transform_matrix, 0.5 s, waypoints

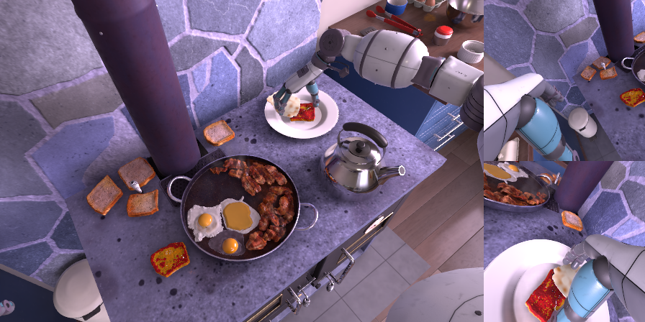R 862 -398 46, -2 -4 -100, 45 89 -4, 108, tips 21 -6 153, 34 122 155, 9 123 154. L 515 481 334, 0 0 -100, -100 0 0, 119, tips 21 14 152, 30 -130 154, 6 -130 154. Base. Camera 268 185 839, 52 -28 -80, -56 -82 -7
right matrix: -0.892 0.452 -0.018 0.862 0.452 0.891 -0.036 -0.398 0.000 -0.040 -0.999 0.046; gripper: 0.108; thumb: 0.021 -0.006 0.153; index: 0.034 0.122 0.155; middle: 0.009 0.123 0.154
left matrix: 0.000 -1.000 0.000 0.515 -1.000 0.000 0.000 0.481 0.000 0.000 -1.000 0.334; gripper: 0.119; thumb: 0.021 0.014 0.152; index: 0.030 -0.130 0.154; middle: 0.006 -0.130 0.154
base: 0.000 0.000 0.000

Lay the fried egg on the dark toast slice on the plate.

right matrix: -0.921 0.390 -0.026 0.848 0.391 0.919 -0.048 -0.432 0.005 -0.054 -0.999 0.051; thumb: 0.021 -0.007 0.153; index: 0.033 0.122 0.154
left matrix: 0.000 -1.000 0.000 0.515 -1.000 0.000 0.000 0.482 0.000 0.000 -1.000 0.334
